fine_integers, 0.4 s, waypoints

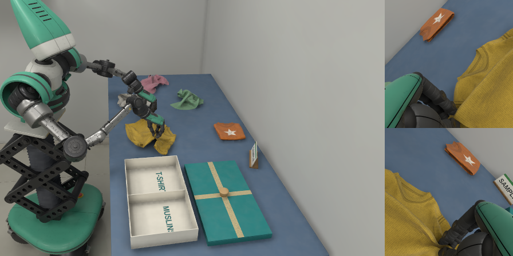R 574 -33 76, 1 0 -100, 92 38 1, 0, tips 14 38 125, 21 51 126, 6 51 126, -13 47 122, -27 49 109. L 513 163 77, -1 0 -100, -100 -6 1, 0, tips 15 -38 125, 22 -52 126, 4 -52 126, -13 -47 122, -28 -49 109. Base. Camera 738 -1452 990, 1 85 -52, 100 3 7
57442,-3337,7582,17401,26110,69,0,1445,3763,12451,2079,5102,12585,568,5120,12592,-1260,4727,12192,-2750,4873,10929,51348,16298,7665,22819,-21497,-75,0,1481,-3806,12539,2208,-5243,12616,380,-5224,12576,-1298,-4701,12166,-2757,-4877,10931,0,0,0

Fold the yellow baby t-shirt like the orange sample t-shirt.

60008,-3072,11198,17382,25920,280,0,2051,7910,10074,1874,2642,11346,497,3974,11956,-1258,4804,12189,-2725,4882,10924,54467,17212,11143,23059,-21565,153,0,2150,-8243,9960,1859,-2776,11374,476,-3981,11903,-1297,-4771,12165,-2772,-4950,10929,-3,9,2
